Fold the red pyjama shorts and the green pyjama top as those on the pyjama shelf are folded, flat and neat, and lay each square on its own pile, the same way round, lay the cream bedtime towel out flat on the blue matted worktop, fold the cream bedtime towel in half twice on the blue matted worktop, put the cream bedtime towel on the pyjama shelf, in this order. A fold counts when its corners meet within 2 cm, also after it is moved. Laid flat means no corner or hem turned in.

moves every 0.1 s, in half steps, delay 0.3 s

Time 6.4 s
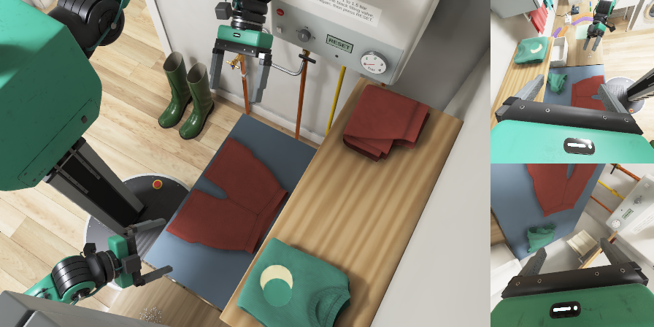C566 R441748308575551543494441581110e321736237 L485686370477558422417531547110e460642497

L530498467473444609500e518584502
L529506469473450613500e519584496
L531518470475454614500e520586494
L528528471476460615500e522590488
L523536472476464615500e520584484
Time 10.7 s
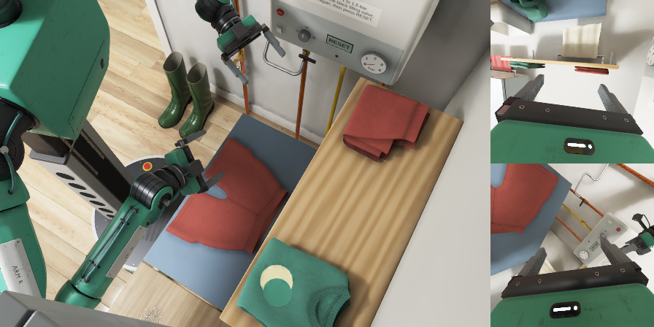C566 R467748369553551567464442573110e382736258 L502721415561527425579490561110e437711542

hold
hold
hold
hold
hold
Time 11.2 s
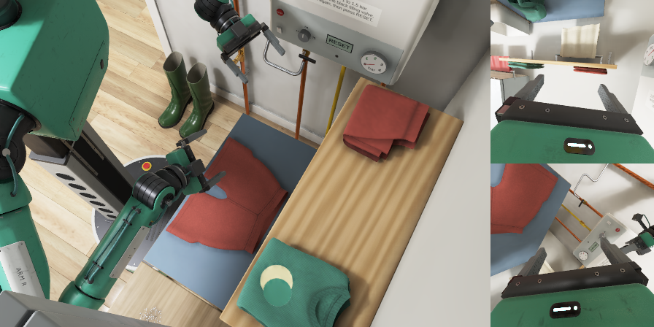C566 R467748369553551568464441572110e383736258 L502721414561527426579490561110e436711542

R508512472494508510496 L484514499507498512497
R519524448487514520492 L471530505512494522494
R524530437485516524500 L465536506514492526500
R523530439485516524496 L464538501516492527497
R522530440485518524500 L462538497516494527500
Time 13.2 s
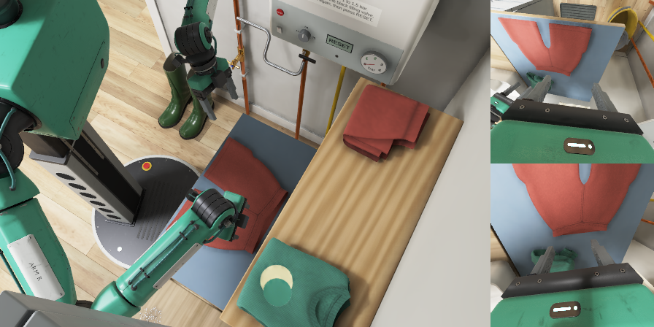C566 R484773327517598512539482590074e405730261 L472755402523591465561515578083e460731509

R499520490491510513500 L466536460512494515500
R498520492497504505497 L466538457507498507495
R496520491e501498498 L464536453508500503500
R497520493498500499497 L460536448509500501496
R498520492 L458536443507500500500
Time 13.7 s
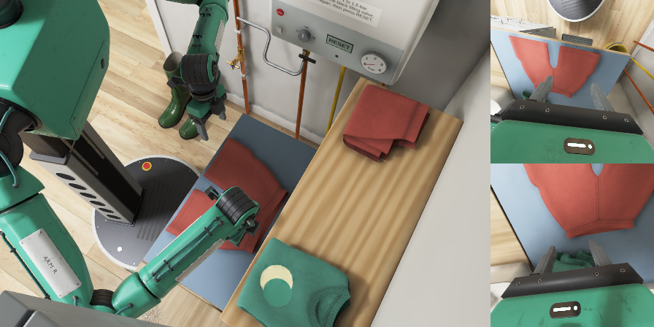C566 R485779323500600501551499586067e411731266 L464764393506597478553516583076e464738494

R498520492500500500497 L460536439506500502495
R499520494 L458534435508498503500
R498520496500500500496 L455536433508498503496e493520415
R498518496 L451536431506500502500
R498518496500500500497 L451534428507500500496
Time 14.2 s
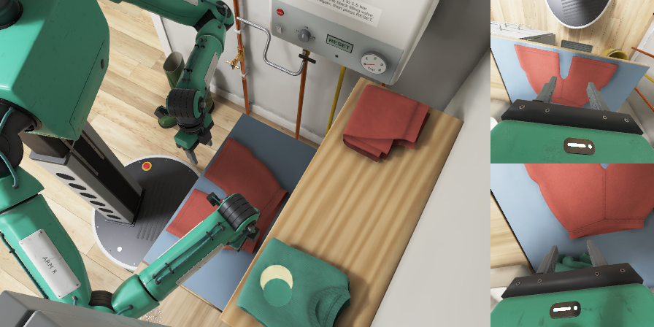C566 R485785321500600500552500586058e410731265 L454775378504599485553511584062e463746475

R498518499 L451534424507500500500
R498516499500500500497 L451536421506500502495
R498516499 L450536418506500502500
R498516499498500499497 L448534417508500503496
R497516501 L449534416508500503500e462496403
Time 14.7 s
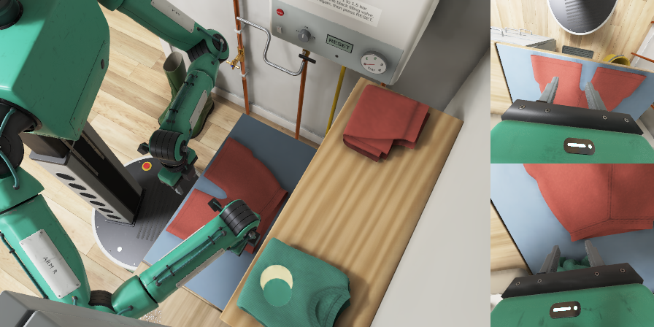C566 R485791319500600500552500586051e409733266 L442785358502600493552505585054e459751451

R498514503 L454532419506500502500e464490411
R498508503 L471518448
L489504484
hold
hold
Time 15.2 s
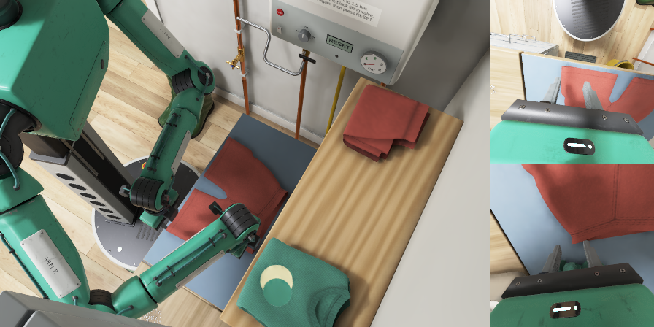C566 R485795318500600500552500586045e408734266 L429795335500600500552500586045e448752425

hold
hold
R497496501 L498498503
R498494503
hold
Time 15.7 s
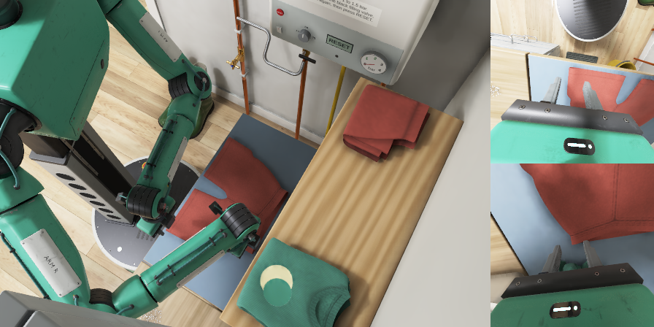C566 R485796319500600500552500586045e408734267 L428796333500600500552500586045e447752423

hold
hold
R502524501504500498500 L500524500504500498500
R507548500507500497500 L499548497505500496500
R506554499507500497500 L498554499505500496500
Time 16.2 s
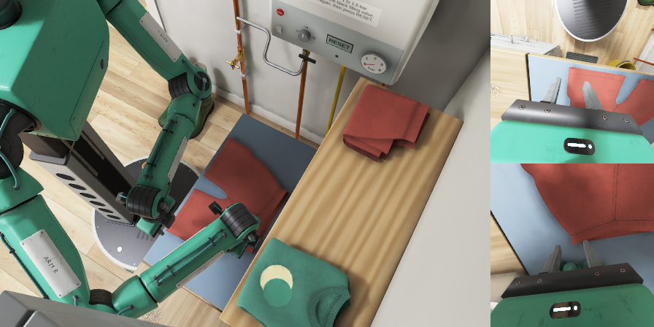C566 R485795319500600500552500586045e408734267 L428796333500600500552500586045e447752423

R504544500505498496500 L498544499505500496500
R501536503 L499536502
R501528503501500498500 L499528502
R499522502 L498522503
R498516503 L497516501
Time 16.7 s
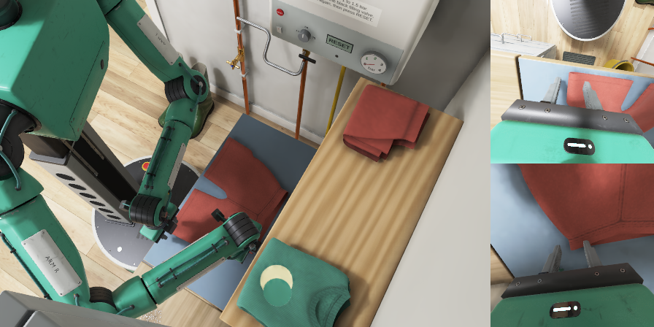C566 R487806318502600504551495586045e406738268 L428806332503600505552495586045e444753421

R498508503 L499508502
hold
hold
L499502502
L499504502
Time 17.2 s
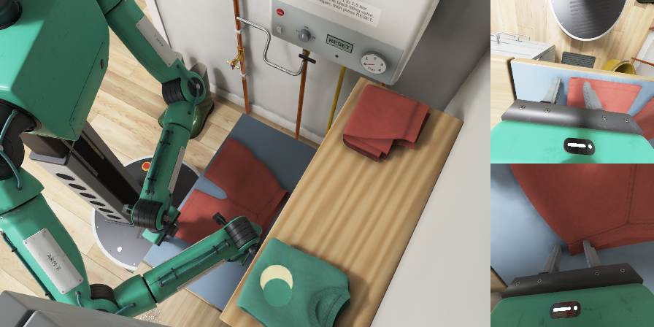C566 R487811318503600505551494586045e406740270 L428812332503600505551495586045e442754421

L499506502
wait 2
R500502504500500500495 L501508506500500500495
R502502508500500500489 L504506509500500500489
R502502508 L504506512
R502502508497500501495 L506506513503500499495
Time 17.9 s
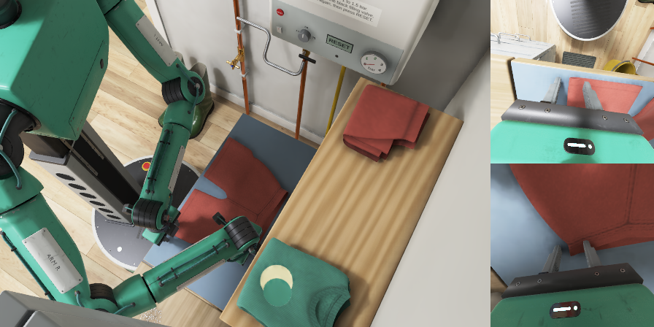C566 R487811319503600505551494586040e406740270 L428812332502600504552496586044e442754422

R502504511 L506506513
R504504509499500502493 L506506513501498498493
R502504508 L506506513
R500504507500500500495 L504506512500500500494
R502504508 L504506512
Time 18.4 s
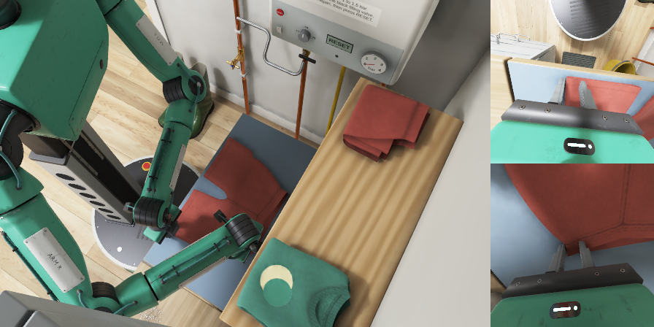C566 R488811320503600505551494586022e407740271 L429812333503600504552495585022e443754423

R502504508500500500494 L504506512503500499493
L504506512
R500506507 L505506510
R500506507497500501496 L505506510500500500496
R500506507
